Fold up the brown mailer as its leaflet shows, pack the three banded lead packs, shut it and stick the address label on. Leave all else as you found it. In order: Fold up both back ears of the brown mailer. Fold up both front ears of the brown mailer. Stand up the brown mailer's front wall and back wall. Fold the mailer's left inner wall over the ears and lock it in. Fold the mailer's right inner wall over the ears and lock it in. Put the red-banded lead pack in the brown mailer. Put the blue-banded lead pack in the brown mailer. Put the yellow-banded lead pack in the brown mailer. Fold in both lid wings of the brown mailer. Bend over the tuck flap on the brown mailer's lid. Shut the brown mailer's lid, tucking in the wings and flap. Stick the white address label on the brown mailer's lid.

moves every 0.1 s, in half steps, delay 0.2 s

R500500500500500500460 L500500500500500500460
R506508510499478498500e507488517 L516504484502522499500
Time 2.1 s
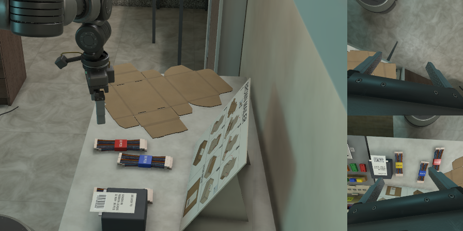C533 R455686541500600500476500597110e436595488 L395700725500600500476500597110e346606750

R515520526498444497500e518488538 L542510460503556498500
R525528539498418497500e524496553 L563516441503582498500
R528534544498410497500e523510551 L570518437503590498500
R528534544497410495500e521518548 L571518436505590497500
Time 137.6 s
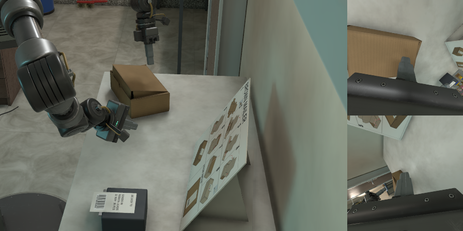C533 R479719577551558563466581452000e437635487 L486714664513594469536466413000e436623726

R552492595486484520500
R536496595482494522500
R516502583480510525500
R502506571478526529500 L498500504
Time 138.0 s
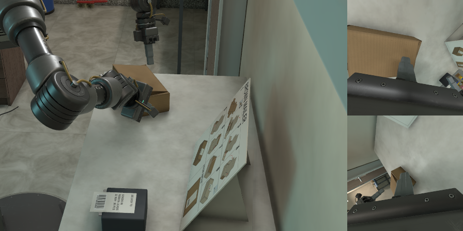C533 R489718596536569563465572440000e442649493 L486714664513594469536466413000e436623726

R491510561478534529500 L470500529508498498500
R485510557477538527500e608534639 L437500559520498495500
R480510558477536525500e614504645 L416500579527498494500
R479508556479534524500e614464642 L416500579527498494500
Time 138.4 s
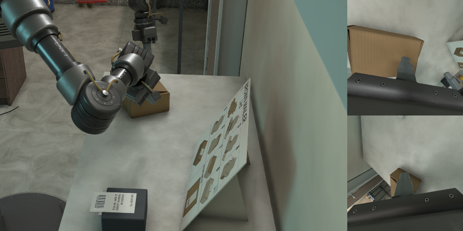C533 R490719609531583546442555440000e458666513 L483715668514595472536469412000e436622727

R480512549477534525500e611424637 L417502576527496494500
R479514544477538527500e601402643 L414502580529496495500
R480516546477536525500e578410642 L417516573528496496500
R475524556483528519500e547442630 L437548555521498497500
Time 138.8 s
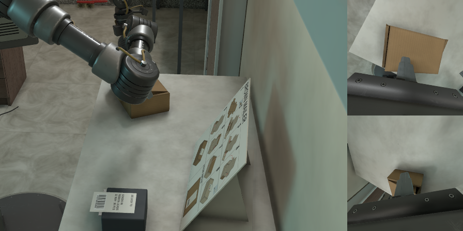C533 R486721620525593527422536449000e480661540 L466715683519598490537484409000e431616737

R473532562489520513500e527466614 L461572532515500498500
R474542559e512482592 L484576512507500500500
R481538543e505490564 L497558499
R488522523 L501532497
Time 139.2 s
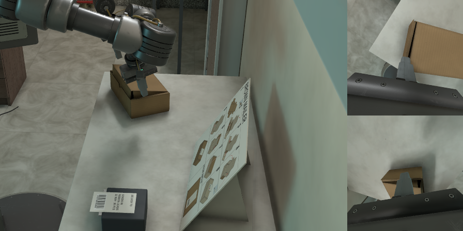C533 R481726631518597514410522462000e491648565 L455724693522598503538495408000e430619740

hold
hold
hold
R493504504 L498502492501500497500
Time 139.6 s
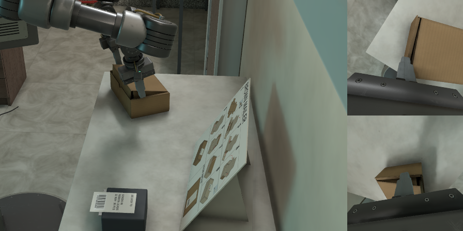C533 R480730636517598514410521462000e492647574 L455730693521598504538495408000e430626739

R487506510502498496500e500496516 L495504484501500495500
R486504512e501488525 L497504483
R492500509e501484522 L502500487
R497498506
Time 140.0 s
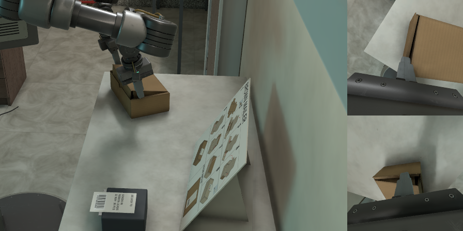C533 R478731637518597515411523462000e492647575 L455731691523597504538495408000e431626737

R499498505499500503500 L502498496499498503500
R500490504494500510500e506476510 L502490496496500509500
R502480503490500519500e511452512 L503480498490500519500
R503472505489500525500e510450513 L506474499487500526500
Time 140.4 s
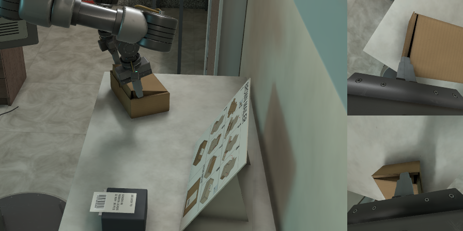C533 R478731638518597514410522461000e492644577 L455731690522597505539496408000e432626736

R504470507489500529500e507454512 L507472500485500527500
R507468508487500530500e506452515 L510470501486500529500
R511468507488500532500e505454520 L512468500486500531500
R512468509487500533500e502456531 L514470501484502532500
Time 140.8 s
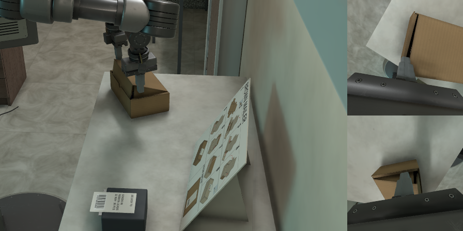C533 R478726638501600506408503460000e494636580 L456726691506600497540495408000e431622738

R512470509487500533500e498462533 L514470501483502531500
R508478509491500521500e497472527 L512480500489500520500
R503490505 L504490500
R502494496500500504500 L499496505
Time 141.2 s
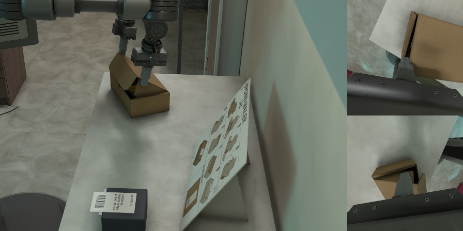C533 R481720639480598497410481461000e494627585 L458720692485598488540495409000e431619737

R505494485502500503540 L495496512495502499500
R508492465506500494540 L494498522482506485500
R509492451512500484540 L492498530469510470500
R501492458520500470540 L486500529462512457500
